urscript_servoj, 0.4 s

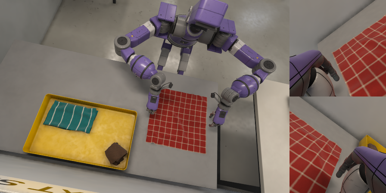R joints 123 46 -88 107 56 -74 64, 595 -138 865, 0 0 -100, 100 3 0, 24, tips 15 19 124, 15 74 125, 6 44 74, -10 40 66. L joints 135 59 -102 108 63 -64 58, 589 244 867, 0 1 -100, -100 -3 0, 24, tips 15 -19 124, 15 -74 125, 7 -44 75, -10 -40 66. Torso joints 292. Base. Camera 939 -240 1882, -38 4 -93, -20 97 12
servoj([2.1534, 0.7958, -1.5309, 1.8700, 0.9858, -1.2857, 1.1247]) # right
rq_move(191) # right
set_thumb([0.015, 0.019, 0.124]) # right
set_index([0.015, 0.074, 0.125]) # right
set_middle([0.006, 0.044, 0.074]) # right
set_ring([-0.010, 0.040, 0.066]) # right
servoj([2.3502, 1.0360, -1.7748, 1.8833, 1.0939, -1.1120, 1.0143]) # left
rq_move(190) # left
set_thumb([0.015, -0.019, 0.124]) # left
set_index([0.015, -0.074, 0.125]) # left
set_middle([0.007, -0.044, 0.075]) # left
set_ring([-0.010, -0.040, 0.066]) # left
set_torso([0.292])
set_base([0.000, 0.000, 0.0000])

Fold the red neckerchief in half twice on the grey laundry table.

servoj([2.0935, 0.7231, -1.5762, 1.7992, 0.9207, -1.2337, 1.1646]) # right
set_index([0.014, 0.074, 0.125]) # right
set_middle([0.006, 0.043, 0.074]) # right
set_ring([-0.010, 0.041, 0.066]) # right
servoj([2.2559, 0.9793, -1.7912, 1.8589, 1.0011, -1.0628, 1.0981]) # left
set_thumb([0.015, -0.020, 0.125]) # left
set_torso([0.290])
set_base([0.000, 0.000, -0.0001])
